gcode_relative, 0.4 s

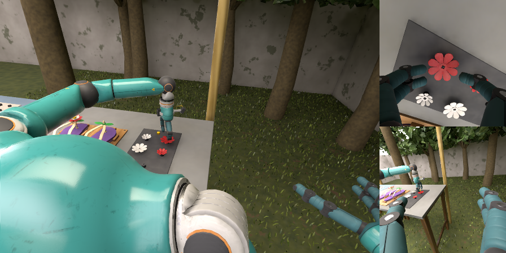R 232 -452 256, 87 48 -7, 48 -88 -8, 126, tips 0 -75 146, 12 74 147, -12 74 147. L 596 57 42, 0 -1 -100, -83 -56 1, 53, tips 0 36 133, 12 -34 134, -12 -34 134. Base. Camera -135 -252 551, 83 23 -50, 30 -95 6

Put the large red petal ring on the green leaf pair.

T2 G91 G1 X1.3 Y-1.7 Z-14.2 A0.2 B-0.1 C-0.2 S53.4
